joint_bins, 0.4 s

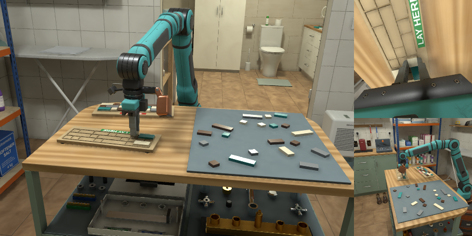R joints 31 20 85 0 75 -95, 733 -408 41, 0 0 -100, -90 44 0, 24. Camera 1756 -537 492, -90 25 -37, 26 97 2

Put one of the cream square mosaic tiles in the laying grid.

128 128 130 128 126 128 0
